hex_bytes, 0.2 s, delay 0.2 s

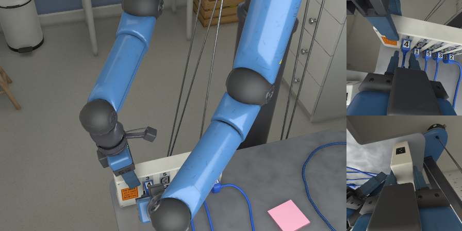R -102 838 637, 24 97 7, -28 0 96, 45. L -47 857 577, -20 72 66, 96 1 28, 30. Base. Camera 938, 0 70 71, 100 0 0

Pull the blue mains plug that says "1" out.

800800800800800800A1680B90B7DE7FC7F57F8AE8800800800
